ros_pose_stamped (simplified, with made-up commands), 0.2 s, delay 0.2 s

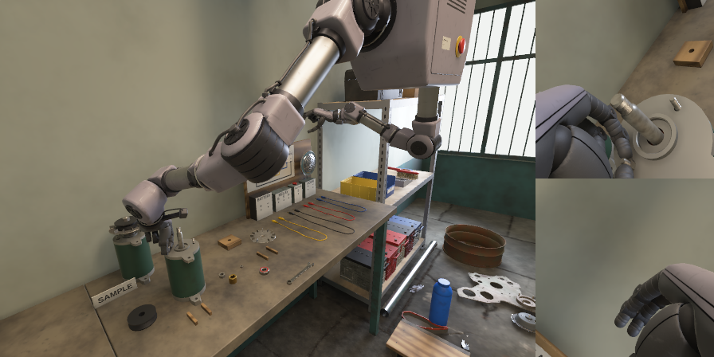R 544 -221 428, 71 29 -65, 60 24 76, 36, tips 15 22 124, 23 73 126, 5 73 125, -11 40 66, -27 38 59. L 402 549 154, 0 1 -100, -91 41 0, 0, tips 15 -36 108, 22 -55 110, 5 -44 67, -12 -41 60, -27 -39 55. Base. Camera -305 738 556, 74 -61 -29, -65 -76 -6
right_pose: {position: {x: 0.5439, y: -0.2209, z: 0.4280}, orientation: {x: 0.507, y: 0.753, z: 0.348, w: 0.235}}
right_gripper: {position: 0.0361}
right_thumb: {thumb_x: 0.0147, thumb_y: 0.0215, thumb_z: 0.1243}
right_index: {index_x: 0.0228, index_y: 0.0727, index_z: 0.1257}
right_middle: {middle_x: 0.0050, middle_y: 0.0725, middle_z: 0.1252}
right_ring: {ring_x: -0.0113, ring_y: 0.0402, ring_z: 0.0662}
right_little: {little_x: -0.0270, little_y: 0.0376, little_z: 0.0593}
left_pose: {position: {x: 0.4015, y: 0.5490, z: 0.1544}, orientation: {x: -0.545, y: 0.839, z: 0.005, w: 0.003}}
left_gripper: {position: 0.0000}
left_thumb: {thumb_x: 0.0148, thumb_y: -0.0357, thumb_z: 0.1085}
left_index: {index_x: 0.0215, index_y: -0.0546, index_z: 0.1097}
left_middle: {middle_x: 0.0050, middle_y: -0.0439, middle_z: 0.0672}
left_ring: {ring_x: -0.0115, ring_y: -0.0413, ring_z: 0.0601}
left_little: {little_x: -0.0273, little_y: -0.0386, little_z: 0.0545}
base: {forward: 0.0000, left: 0.0000, turn_left: 0.000}

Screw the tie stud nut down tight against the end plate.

right_pose: {position: {x: 0.5436, y: -0.2210, z: 0.4281}, orientation: {x: 0.506, y: 0.753, z: 0.349, w: 0.234}}
right_gripper: {position: 0.0362}
right_thumb: {thumb_x: 0.0148, thumb_y: 0.0213, thumb_z: 0.1243}
right_index: {index_x: 0.0229, index_y: 0.0728, index_z: 0.1257}
right_ring: {ring_x: -0.0115, ring_y: 0.0402, ring_z: 0.0655}
right_little: {little_x: -0.0271, little_y: 0.0377, little_z: 0.0591}
left_pose: {position: {x: 0.4002, y: 0.5495, z: 0.1535}, orientation: {x: -0.674, y: 0.739, z: 0.003, w: 0.000}}
left_gripper: {position: 0.0002}
left_thumb: {thumb_x: 0.0151, thumb_y: -0.0340, thumb_z: 0.1085}
left_index: {index_x: 0.0215, index_y: -0.0556, index_z: 0.1097}
left_middle: {middle_x: 0.0050, middle_y: -0.0439, middle_z: 0.0679}
left_ring: {ring_x: -0.0114, ring_y: -0.0409, ring_z: 0.0606}
left_little: {little_x: -0.0273, little_y: -0.0385, little_z: 0.0556}
